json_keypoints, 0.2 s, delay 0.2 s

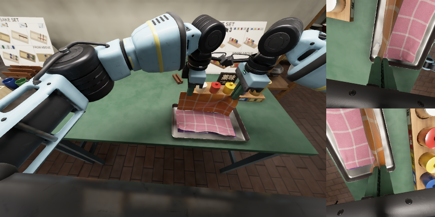R 535 -262 143, 4 -1 -100, 100 -3 5, 2. L 541 -82 143, 3 0 -100, -100 3 -3, 2. Base. Head 4 52. Camera 205 5 455, 61 4 -79, 7 -100 0
{"right": {"points": [530.0, -260.3, 263.3, 524.3, -261.5, 142.9, 546.5, -262.2, 143.9]}, "left": {"points": [537.1, -81.8, 263.4, 530.2, -81.5, 143.1, 552.3, -82.2, 143.8]}, "base": [0.0, 0.0, 0.000], "head": [0.069, 0.909]}

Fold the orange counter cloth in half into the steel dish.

{"right": {"points": [498.7, -261.5, 244.7, 502.6, -262.1, 124.2, 525.5, -262.8, 127.2]}, "left": {"points": [504.1, -81.8, 244.4, 507.4, -81.5, 123.9, 530.2, -82.2, 126.7]}, "base": [0.2, 0.1, 0.000]}
